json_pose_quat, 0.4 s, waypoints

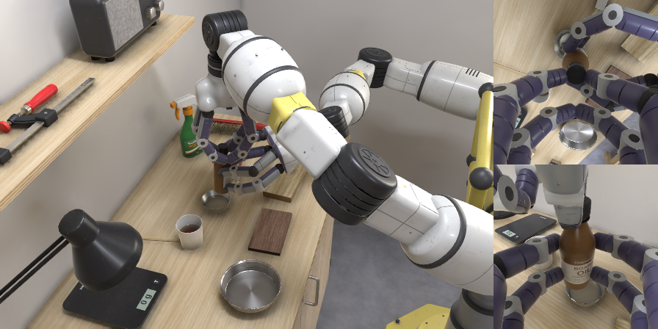R 805 273 135, 73 63 -25, 65 -76 -1, 41, tips 29 -31 233, 29 35 233, -29 34 233, -29 -31 233. L 788 296 229, 5 7 -100, -82 -57 -8, 20, tips 28 23 234, 29 -23 234, -29 -9 228, -29 9 228. Camera 298 1225 1017, 33 -71 -62, -92 -39 -4
{"right": {"position": [0.805, 0.273, 0.135], "rotation": [0.217, -0.743, -0.271, -0.573], "gripper": 0.041, "thumb": [0.029, -0.031, 0.233], "index": [0.029, 0.035, 0.233], "middle": [-0.029, 0.034, 0.233], "ring": [-0.029, -0.031, 0.233]}, "left": {"position": [0.788, 0.296, 0.229], "rotation": [0.041, -0.886, 0.461, -0.004], "gripper": 0.020, "thumb": [0.028, 0.023, 0.234], "index": [0.029, -0.023, 0.234], "middle": [-0.029, -0.009, 0.228], "ring": [-0.029, 0.009, 0.228]}}

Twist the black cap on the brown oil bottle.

{"right": {"position": [0.803, 0.274, 0.135], "rotation": [0.209, -0.741, -0.270, -0.579], "gripper": 0.027, "thumb": [0.030, 0.000, 0.220], "index": [0.030, -0.018, 0.207], "middle": [-0.029, -0.014, 0.211], "ring": [-0.028, 0.014, 0.214]}, "left": {"position": [0.789, 0.296, 0.230], "rotation": [0.039, -0.889, 0.457, -0.005], "gripper": 0.006, "thumb": [0.029, 0.014, 0.230], "index": [0.028, -0.009, 0.229], "middle": [-0.029, 0.000, 0.224], "ring": [-0.029, 0.000, 0.224]}}
